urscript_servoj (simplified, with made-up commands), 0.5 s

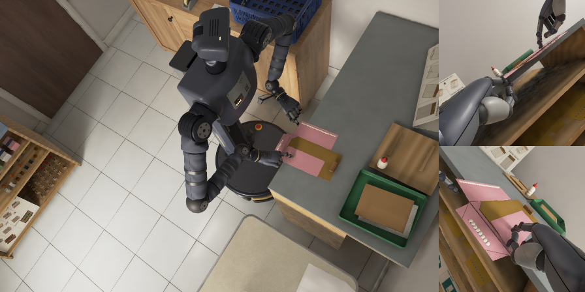R joints 20 48 -93 125 -33 -59 82, 291 -77 795, 20 11 -97, 87 44 23, 0, tips 33 78 94, 29 111 121, 5 40 64, -10 37 58, -22 38 55. L joints -6 51 -83 98 -100 -61 133, 248 163 742, 59 -26 -77, -71 29 -64, 0, tips 33 -78 95, 29 -109 122, 5 -40 64, -10 -38 59, -22 -38 55. Torso joints 772. Base. Camera 717 -478 2454, -40 18 -90, 81 53 -25
right: servoj([0.3539, 0.8330, -1.6248, 2.1738, -0.5745, -1.0251, 1.4246])
right: rq_move(255)
right: set_thumb([0.033, 0.078, 0.094])
right: set_index([0.029, 0.111, 0.121])
right: set_middle([0.005, 0.040, 0.064])
right: set_ring([-0.010, 0.037, 0.058])
right: set_little([-0.022, 0.038, 0.055])
left: servoj([-0.0972, 0.8937, -1.4508, 1.7167, -1.7370, -1.0697, 2.3189])
left: rq_move(255)
left: set_thumb([0.033, -0.078, 0.095])
left: set_index([0.029, -0.109, 0.122])
left: set_middle([0.005, -0.040, 0.064])
left: set_ring([-0.010, -0.038, 0.059])
left: set_little([-0.022, -0.038, 0.055])
set_torso([0.772])
set_base([0.000, 0.000, 0.0000])

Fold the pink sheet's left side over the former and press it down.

right: servoj([0.3589, 0.8294, -1.6272, 2.1669, -0.5471, -1.0314, 1.4118])
right: set_index([0.028, 0.101, 0.124])
right: set_middle([0.005, 0.040, 0.065])
right: set_little([-0.021, 0.038, 0.055])
left: servoj([-0.1099, 0.9741, -1.4159, 1.9356, -1.6382, -1.0226, 2.1557])
left: set_ring([-0.010, -0.038, 0.058])
set_base([0.000, 0.000, 0.0004])
